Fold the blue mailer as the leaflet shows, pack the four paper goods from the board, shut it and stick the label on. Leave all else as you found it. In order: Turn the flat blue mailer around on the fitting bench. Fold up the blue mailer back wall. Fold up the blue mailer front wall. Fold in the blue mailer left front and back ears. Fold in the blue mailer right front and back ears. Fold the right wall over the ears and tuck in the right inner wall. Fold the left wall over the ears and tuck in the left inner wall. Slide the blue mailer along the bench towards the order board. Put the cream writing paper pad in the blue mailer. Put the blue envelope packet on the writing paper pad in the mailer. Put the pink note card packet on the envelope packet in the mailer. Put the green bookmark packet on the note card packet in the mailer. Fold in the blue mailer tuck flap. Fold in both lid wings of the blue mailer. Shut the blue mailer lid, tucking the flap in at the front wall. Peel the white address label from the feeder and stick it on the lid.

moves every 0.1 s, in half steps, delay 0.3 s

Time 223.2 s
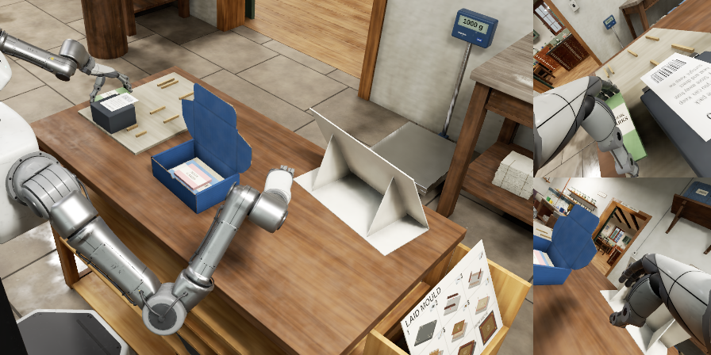C539 R520753540511584554517445582064t512511634i525591636m506591636r488591631e455783464 L367787715505600495425501434104t507525626i525374627m506374628r489375625e266706671

L560480401498538502500t495497499
L568492391500542500500t495497499
L569498384500544500500t495497499m501510503r501515505e545494517
L568498383498544500500t495497499
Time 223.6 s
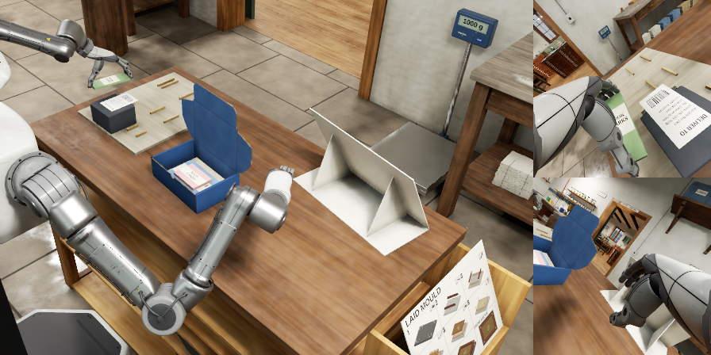C539 R520753540511583554517445582064t512511634i525591636m506591636r488591631e454783464 L371769707505600495418501442104t507525626i525374627m506374628r488375625e265698668

L570498382498544498500t495497499
L571500384498544498500t495497499r500516505
L571500386500544498500t495497499
L574498389500542498500t495497499e592498519
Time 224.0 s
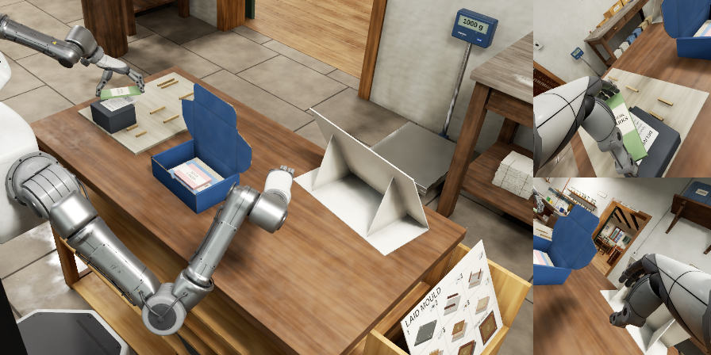C539 R520753540511584554517445582064t512511634i525591636m506591636r488591631e455783464 L385768684502600494405500470104t507525626i525374627m507374629r489375626e273697671

L579498393498542498500t495497499i499520506
L583498396498540500500t495497499
L586498399500540500500t495497499
L589498403500540498500t495497499i499519506e622504498
